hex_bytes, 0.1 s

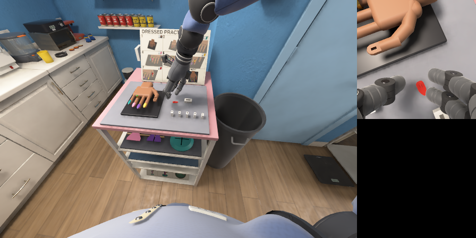R -34 350 491, -28 94 17, 53 0 85, 30, tips 0 -27 176, 15 25 178, -15 25 178. Camera 431, 0 74 67, 100 0 0

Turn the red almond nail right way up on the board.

7FF80380D84A81A72CCD9800800800800800800800800800
